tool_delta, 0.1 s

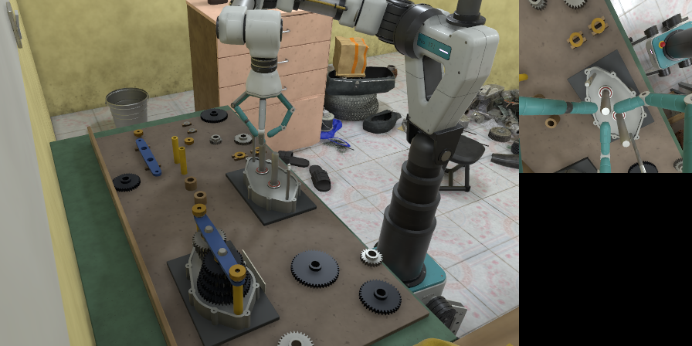R 16 583 951, 0 100 0, 84 0 -54, 26, tips 0 -19 168, 17 10 167, -17 9 168. Base. Camera 1563, 1 57 82, 100 -1 0

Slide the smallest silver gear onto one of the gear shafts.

R500500489500500500499t500500500i500500500m500500500
